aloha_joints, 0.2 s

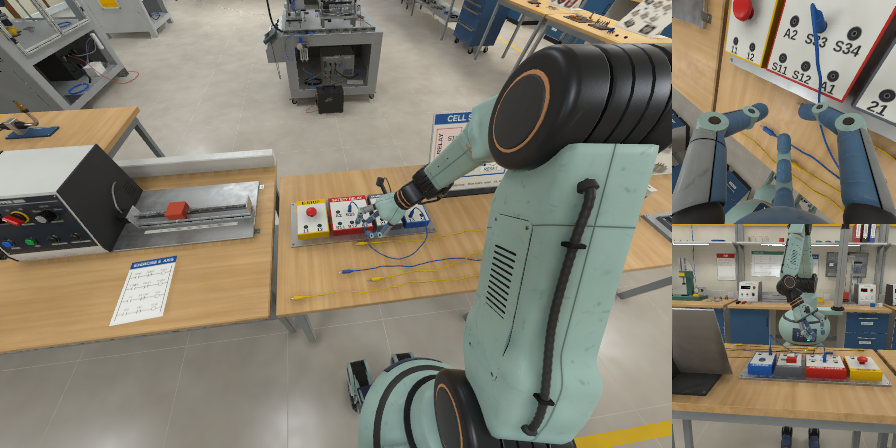R joints 12 27 115 56 45 46, 451 42 122, 14 54 -83, -19 -81 -56, 40, tips 0 -29 147, 24 14 146, -24 14 146. Torso joints 275. Base. Camera 45 200 715, 58 -8 -81, -14 -99 0
[0.212, 0.465, 2.003, 0.972, 0.782, 0.801, 0.28, 0.000, -0.029, 0.147, 0.024, 0.014, 0.146, -0.024, 0.014, 0.146, 0.275, 0.000, 0.000, 0.000]

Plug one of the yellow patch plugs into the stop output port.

[0.256, 0.564, 2.015, 1.126, 0.803, 0.604, 0.39, 0.000, -0.036, 0.147, 0.031, 0.018, 0.146, -0.031, 0.018, 0.146, 0.275, 0.000, 0.000, 0.000]
